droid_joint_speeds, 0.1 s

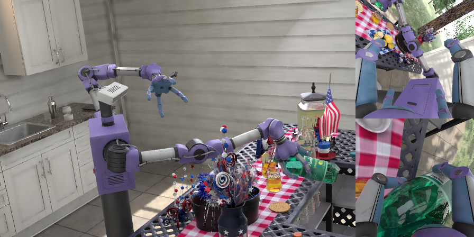R joints 81 -1 22 15 -92 103, 924 -299 108, 43 -20 -88, 19 -93 30, 91, tips 0 -40 177, 79 -6 179, -7 70 180, -35 2 178. L joints 24 140 126 8 72 -86, 361 123 471, 12 -90 -42, 32 -37 87, 195, tips 0 110 179, 110 0 179, 0 -110 179, -110 0 179. Camera -18 -2212 1056, 17 94 -28, 97 -21 -9

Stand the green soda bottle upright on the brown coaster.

[-0.10, 0.03, 0.34, 0.27, -0.31, -0.02, 0.61, 0.000, 0.000, 0.000, 0.000, 0.000, 0.000, 0.000, 0.000, 0.000, 0.000, 0.000, 0.000, 0.00, 0.01, 0.00, 0.01, 0.00, -0.01, 0.00, 0.000, 0.000, 0.000, 0.000, 0.000, 0.000, 0.000, 0.000, 0.000, 0.000, 0.000, 0.000]
